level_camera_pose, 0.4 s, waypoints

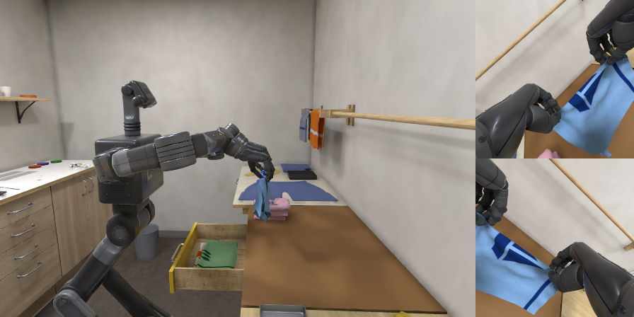R 98 266 1050, 31 95 0, 95 -31 2, 0, tips 17 44 121, 21 58 125, 4 58 125, -13 53 122, -28 55 110. L 108 266 1229, 29 95 -11, -89 31 32, 0, tips 17 -44 122, 21 -59 125, 4 -57 125, -12 -53 122, -27 -55 109. Base. Camera 1390, 0 18 98, 100 1 0
R525567512531595500595469502000t500500500i500500500m500500500r500500500l500500500 L527567557529595489411531532000t500500500i500500500m500500500r500500500l500500500 B500500500

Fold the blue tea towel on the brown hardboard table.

R534566510533594500594467502000t500510496i499490497m500496498l500501500 L536566555531594489411533532000t501488495i499511496m500505498
